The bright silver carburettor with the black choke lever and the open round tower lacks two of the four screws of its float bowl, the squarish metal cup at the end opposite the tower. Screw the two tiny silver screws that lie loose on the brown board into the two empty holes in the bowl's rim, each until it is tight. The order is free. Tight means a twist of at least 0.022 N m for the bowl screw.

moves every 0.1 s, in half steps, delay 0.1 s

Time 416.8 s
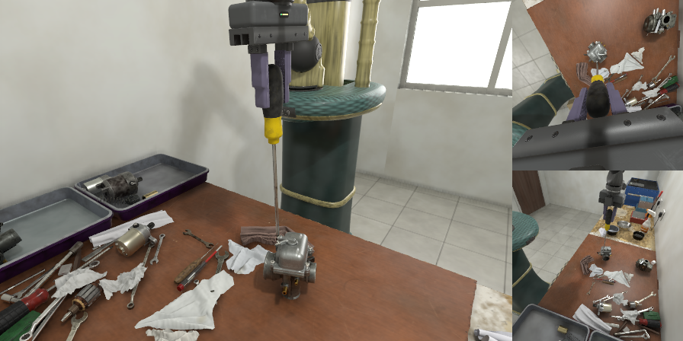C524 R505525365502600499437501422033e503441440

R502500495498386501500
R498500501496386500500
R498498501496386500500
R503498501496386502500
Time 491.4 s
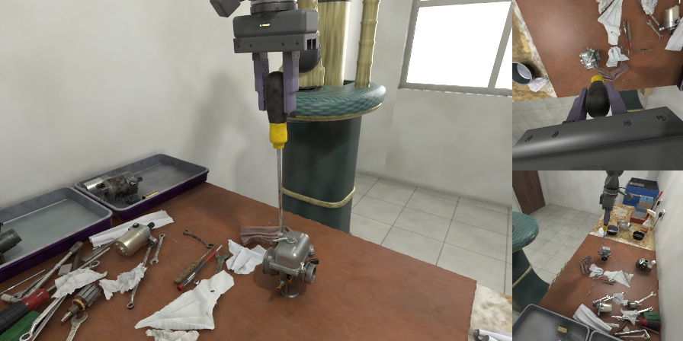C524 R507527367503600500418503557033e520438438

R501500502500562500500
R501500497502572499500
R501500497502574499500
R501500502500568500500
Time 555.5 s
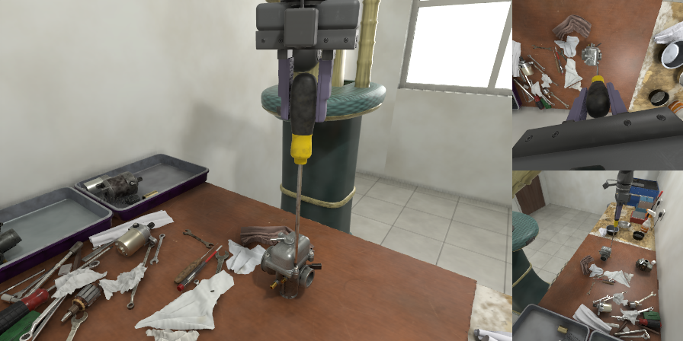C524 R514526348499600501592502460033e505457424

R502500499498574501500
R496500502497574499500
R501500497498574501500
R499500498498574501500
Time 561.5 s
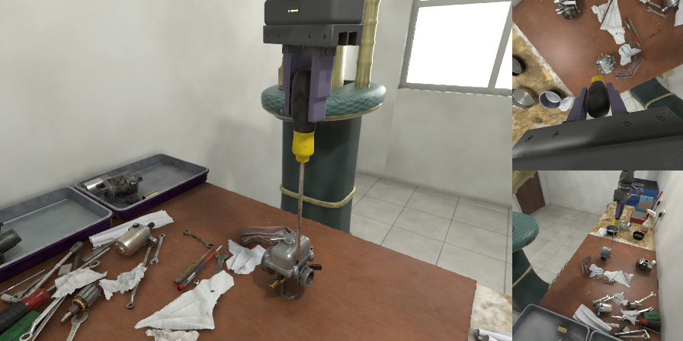C524 R514525346498600502433497575033e526454422

R503500496504386498500
R501500497504384498500
R502500504502386499500
R500498504501386497500
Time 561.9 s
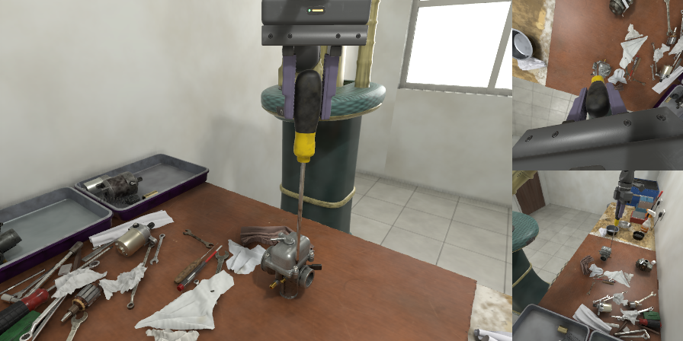C524 R514525346497600502400498496033e522454422

R504496505502384499500
R506498504502386499500
R502498504502386499500
R496500500504386498500
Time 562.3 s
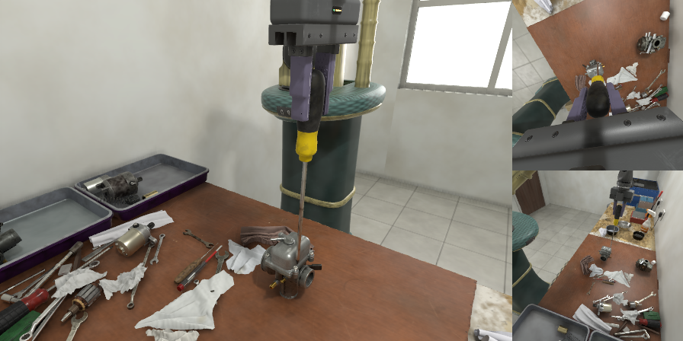C524 R516525346497600501430499428033e518454423

R496498500504386498500
R495498504501388497500
R496498506501386497500
R500498504502386499500
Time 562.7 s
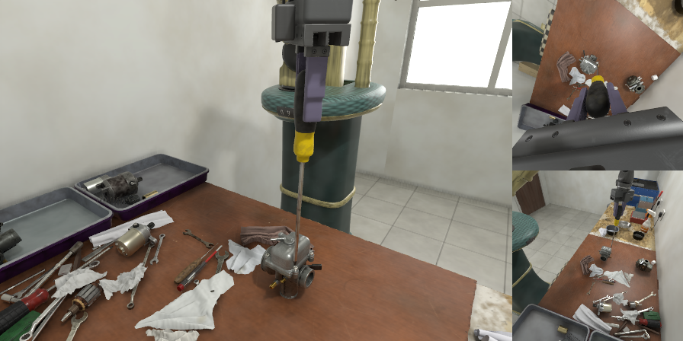C524 R515525347498600501520502402033e512455424

R501500502502386499500
R502500504502390499500
R497498504502410499500
R499496503502434499500
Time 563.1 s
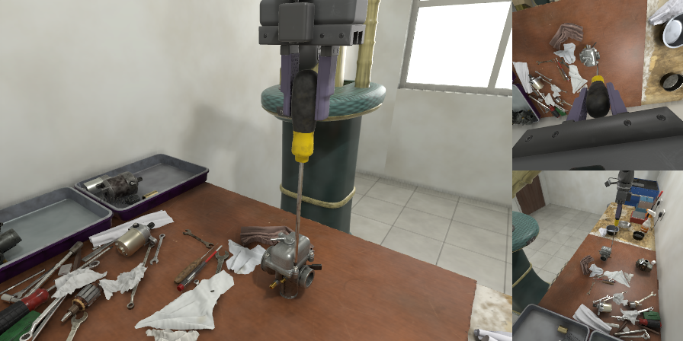C524 R514525347498600501587502451033e506456424

R501498497502464499500
R503500496
hold
hold
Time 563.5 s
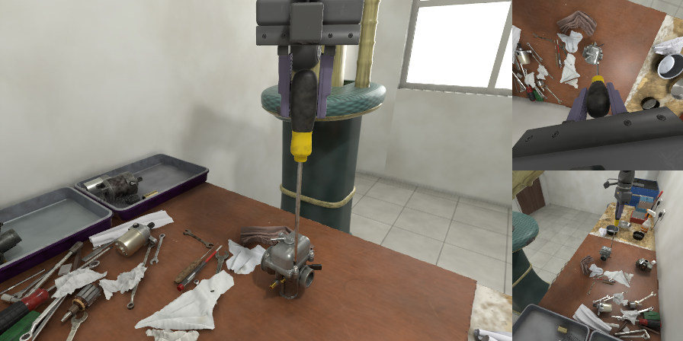C524 R514525347499600502598502481033e505458424

R500500500
R501502502
R502504508498502501500
R501504506498516501500
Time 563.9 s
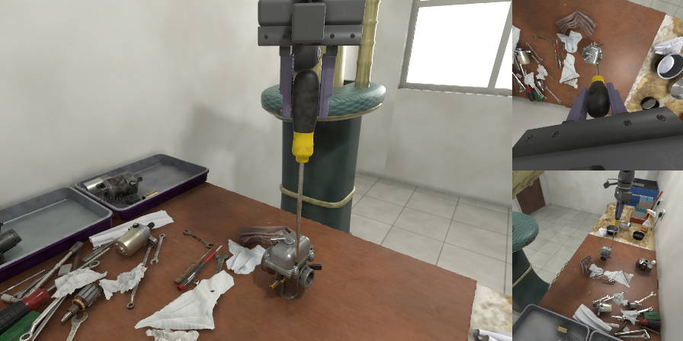C524 R514525347499600502598502481033e505458424

R498504501500532500500
R501504497500550500500
R503502501498566501500
R501502502498574501500
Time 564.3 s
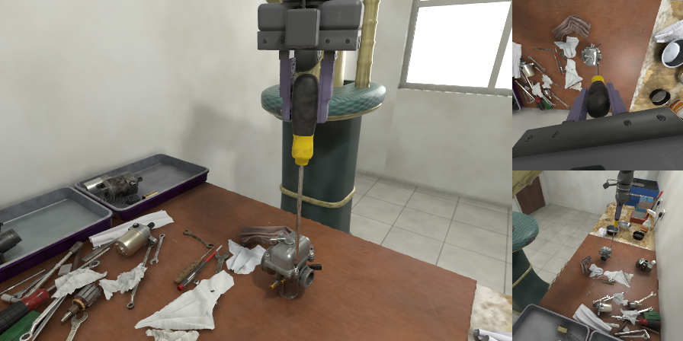C524 R514526348499600502593502464033e506457424

R500500500498574501500
R502500499498574501500
R504500498499574503500
R505500502499572503500
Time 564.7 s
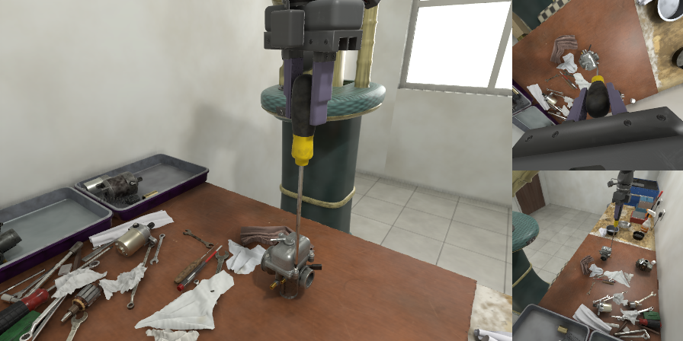C524 R515526347499600501554501416033e509455424

R501500497498574501500
R497500493500574500500
R495500494500574500500
R496500500498574501500
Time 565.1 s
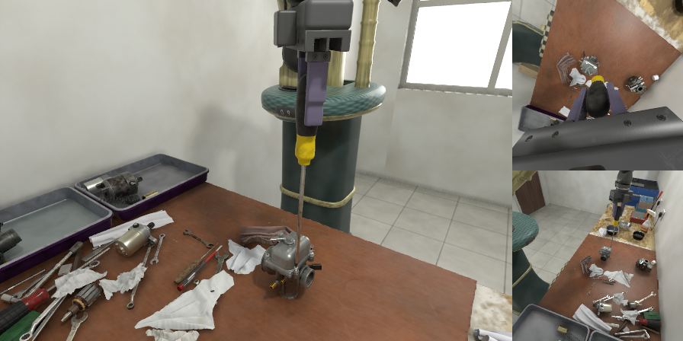C524 R515526347498600501502501400033e513455424

R501500502497572504500
R497500499499574503500
R501500497499574503500
R499500498499574503500
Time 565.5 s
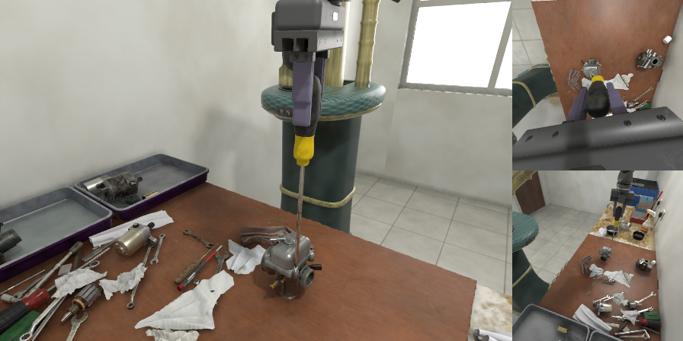C524 R515526346498600501448500415033e516454423

R502500499499572503500
R496500502498574501500
R496500502498574501500
R496500502498574501500
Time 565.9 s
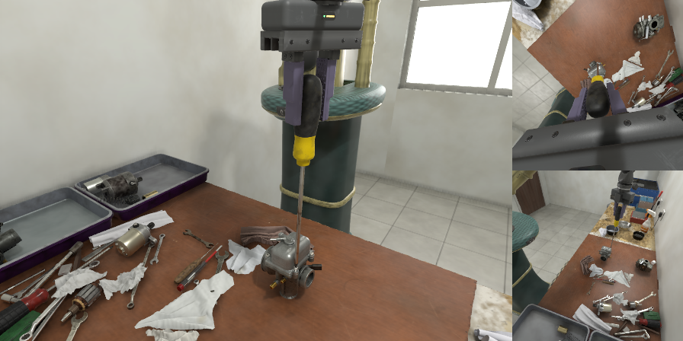C524 R515526346498600501410499456033e520454423

R499500503499574503500
R498500496502572504500
R497500499501572502500
R499500498501574502500
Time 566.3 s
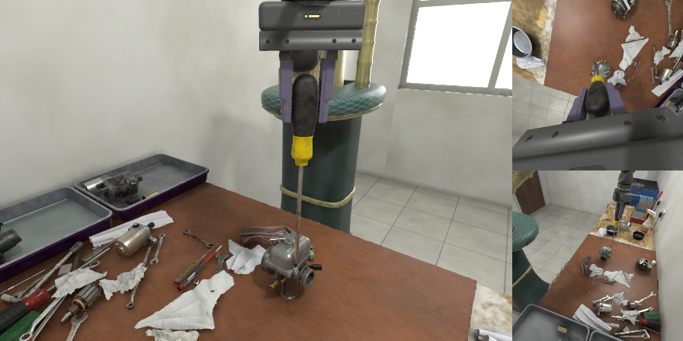C524 R514526346498600501401498511033e523454422

R502500504499574503500
R502500504499572503500
R495500503500572500500
R496500502500574500500
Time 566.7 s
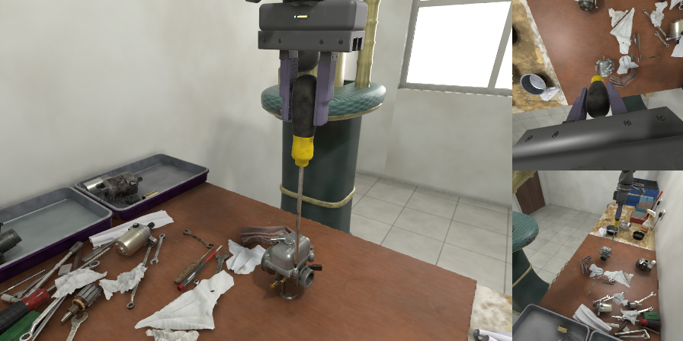C524 R514526346497600501422497562033e526454422

R495500503500574500500
R500500504499574503500
R501500506499574503500
R503500505499572503500
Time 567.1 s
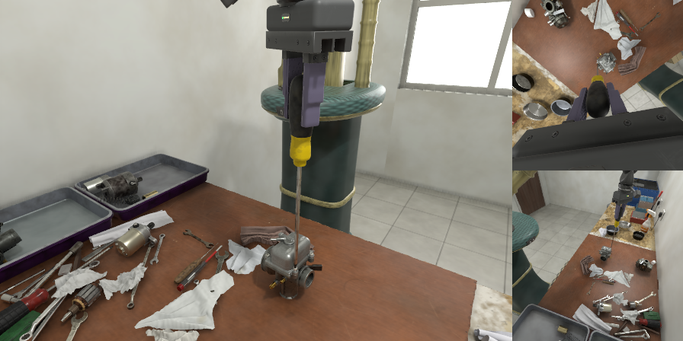C524 R513526346498600502468498595033e529454422

R497500504500572500500
R495500504500574500500
R496500506500574500500
R500500504501574502500
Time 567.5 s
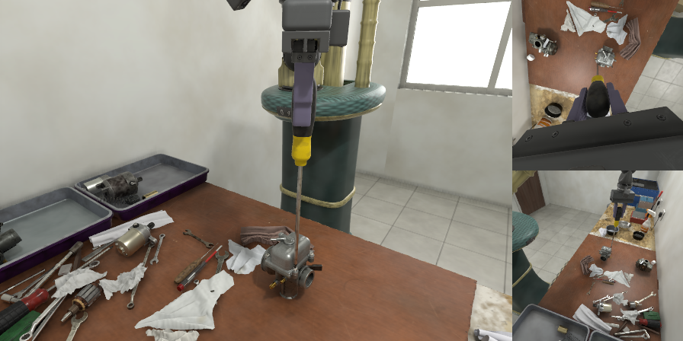C524 R513526347499600501523499597033e532454422

R502500504501574502500
R504500503501574502500
R504500503501574502500
R506500504501572502500
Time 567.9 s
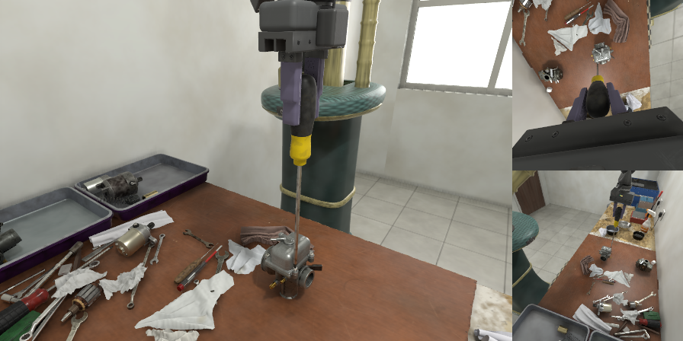C524 R513526348499600501572500569033e535454421

R503502505500572500500
R502502504500572500500
R502500499502564499500
R506500504501550502500
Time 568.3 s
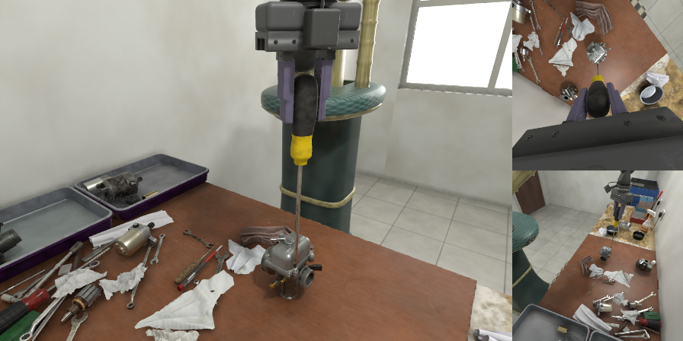C524 R513526348499600501598501521033e539454421

R505500502501528502500
R503500501
hold
R500500500
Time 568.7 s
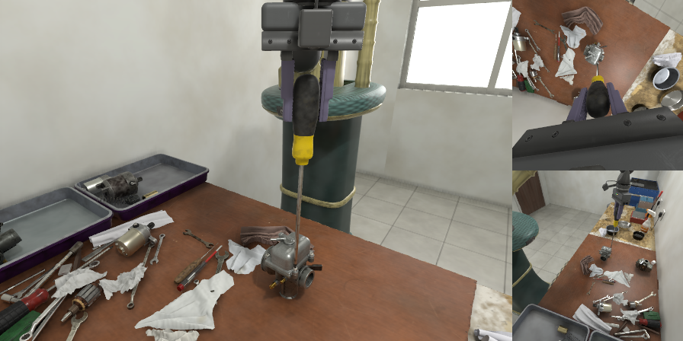C524 R514526348498600501600502498033e541455421

R496498500501492497500
R496494502501472497500
R502490499502448499500
R499490498502420499500
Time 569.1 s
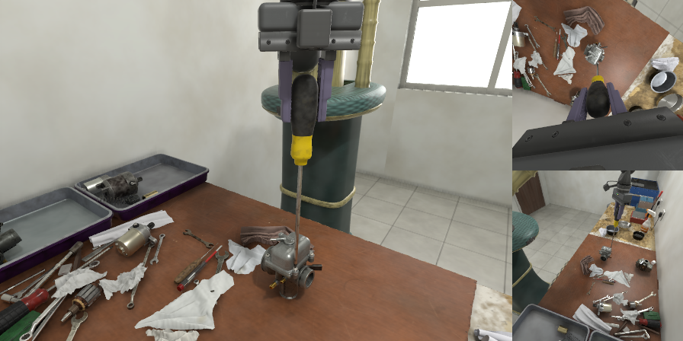C524 R514526348499600502600501503033e539455421

R502494499502402499500
R494498501501396497500
R490500498501394497500
R496500497502392499500
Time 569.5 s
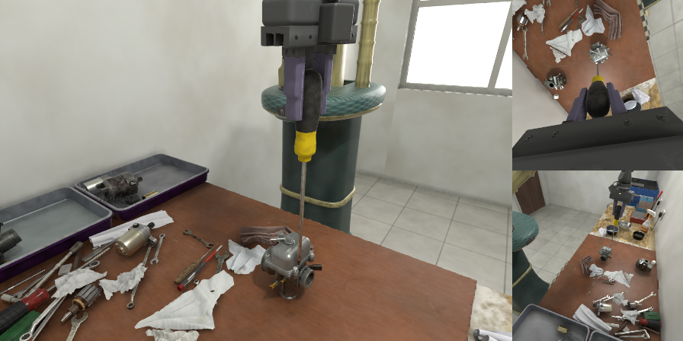C524 R514525348498600502572500569033e536454421

R500498496502392499500
R501496497502394499500
R499498498502394499500
R502498495504392498500
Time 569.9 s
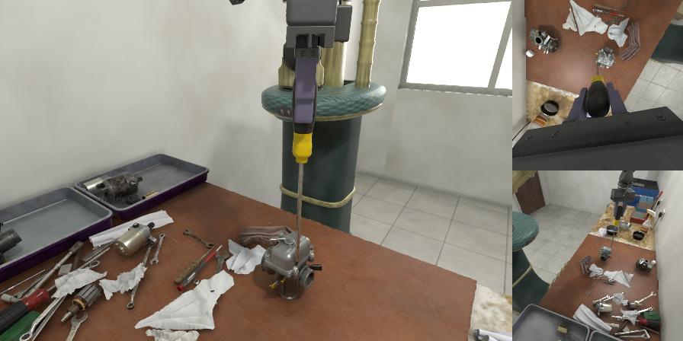C524 R513525347498600502500498600033e530454421

R498498496503394496500
R500500500501394497500
R506500499502394499500
R507496501502394499500
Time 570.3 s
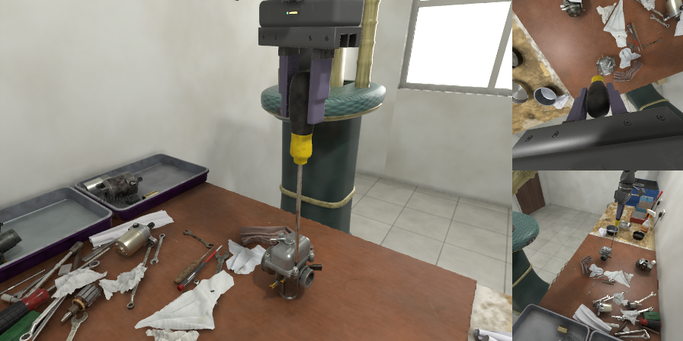C524 R513526346498600502427497568033e525454422

R506498499502394499500
R504500500502394499500
R505498502502392499500
R507498501502392499500
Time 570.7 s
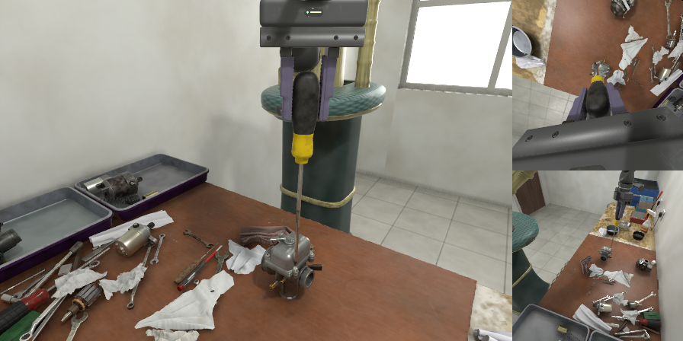C524 R514525346497600502400498494033e522454422

R501500497504394498500
R502500499504394498500
R503498505502394499500
R503498505502394499500
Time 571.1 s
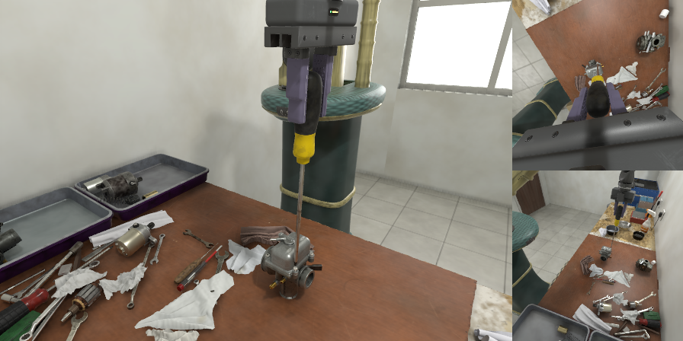C524 R515525345498600502437500423033e517455422

R497498508501394497500
R495500507501394497500
R500498504502394499500
R500498504502394499500
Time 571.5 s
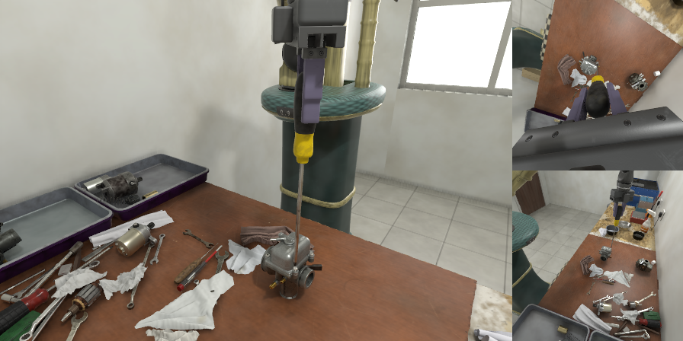C524 R515525347498600501512501401033e512454424

R499500503502394499500
R495498504502394499500
R497498504502398499500
R498498501502420499500
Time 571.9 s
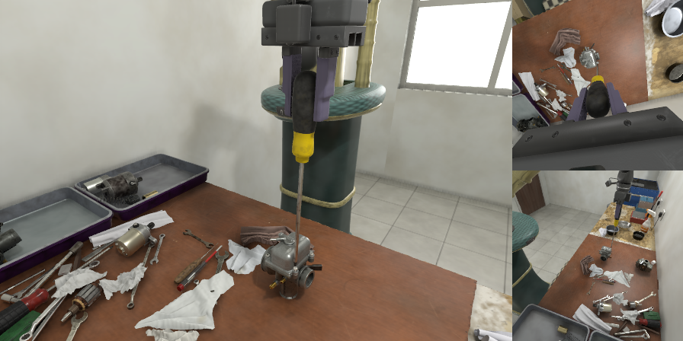C524 R514525347498600501580502441033e507456424

R497498499502446499500
R498498501500474500500
R501498502500492500500
hold
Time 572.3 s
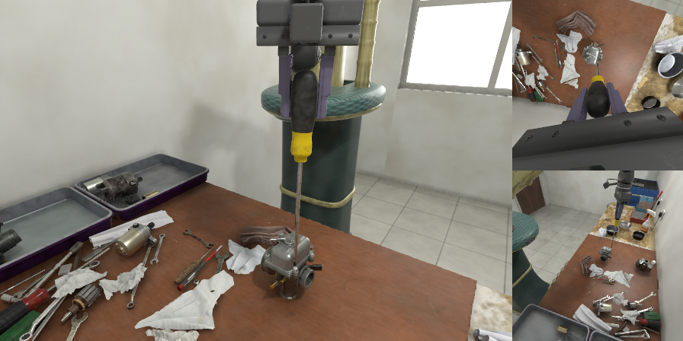C524 R514525347498600501598502480033e505457424

hold
R501498502
hold
R493500499
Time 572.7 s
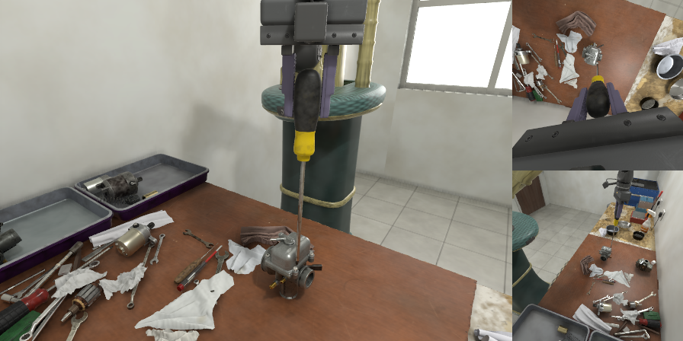C524 R515525348498600501598502481033e505457424

R493500499
hold
hold
hold
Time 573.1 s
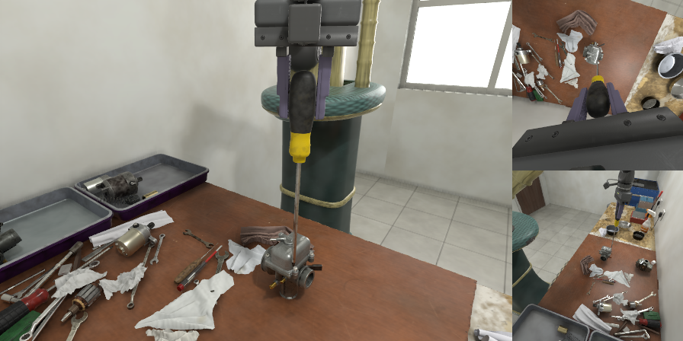C524 R513525347499600501598502480033e504458424

hold
R504500503
R506502504
R504502503500510500500
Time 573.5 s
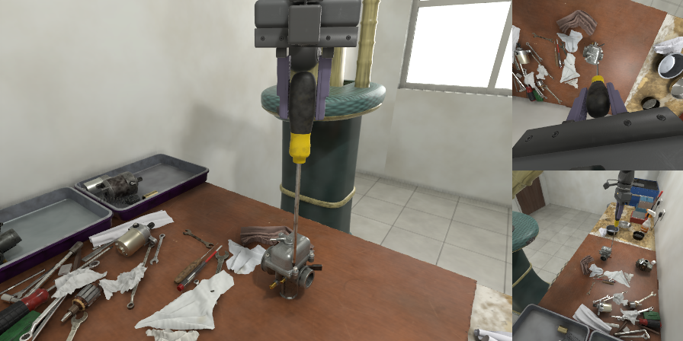C524 R513526348499600502598502481033e504458424

R500504500500526500500
R501504502498546501500
R500500500498562501500
R504500498499570503500
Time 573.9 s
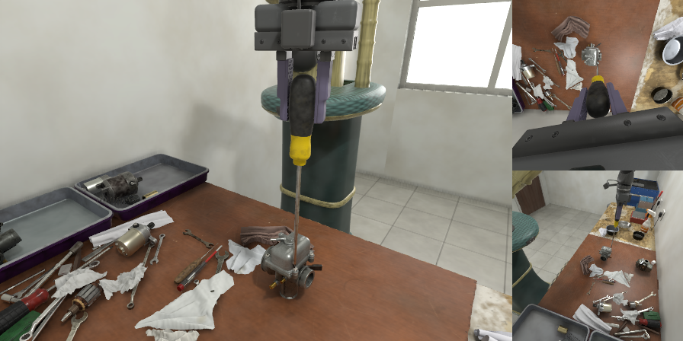C524 R514526348499600501590501456033e505457424

R500500496501574502500
R504502498499574503500
R503502496499574503500
R503500496499572503500
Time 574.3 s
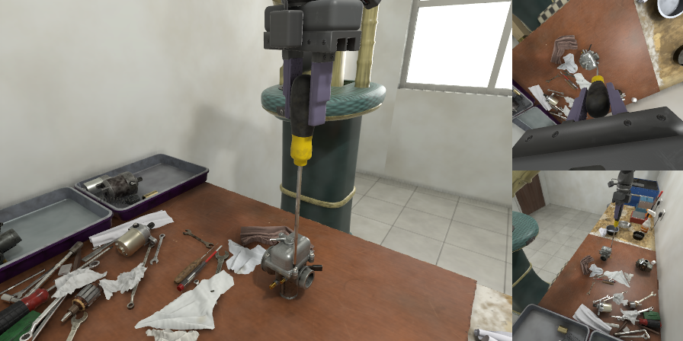C524 R514526347499600501553502415033e509456424

R497500499498574501500
R498500501496574502500
R499500498499574503500
R498500496499572503500
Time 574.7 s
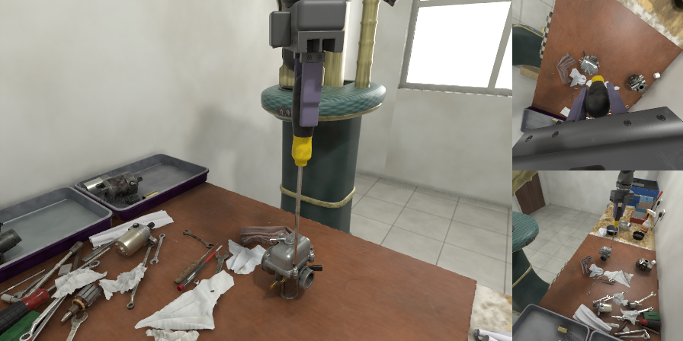C524 R514526347498600501499501400033e512455424

R498500496499574503500
R493500499498574501500
R498500496499574503500
R496500497499572503500
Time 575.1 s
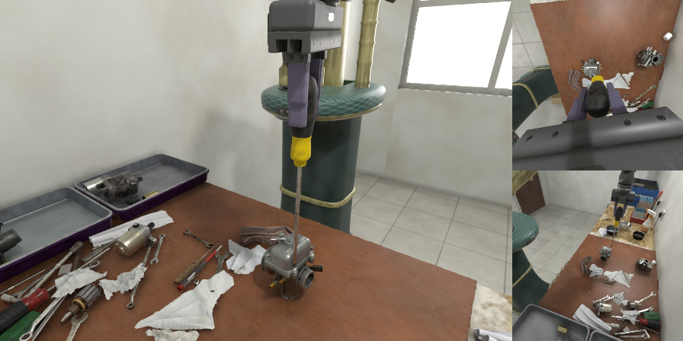C524 R514526346499600501445501416033e516455423

R501500502497572504500
R504500503497574504500
R498500501498574501500
R493500495500574500500
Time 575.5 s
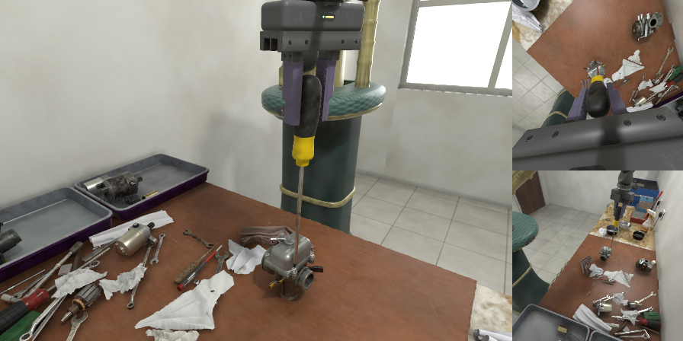C524 R515526346497600501412498452033e520454423

R491500500498576501500
R496500497499574503500
R497500499499572503500
R494500501498574501500
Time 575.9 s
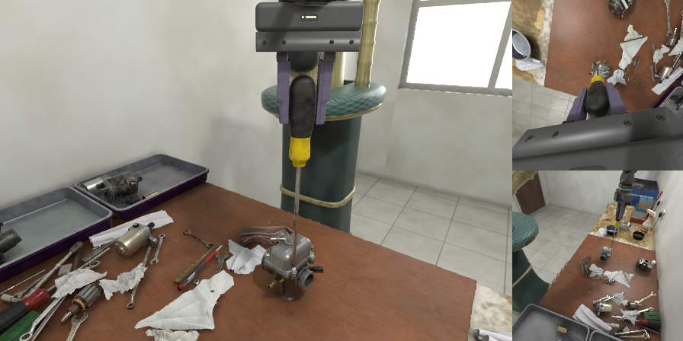C524 R513526345498600502401497513033e522455421

R496500506496574502500
R500500504497572504500
R501500502499572503500
R501500502499574503500
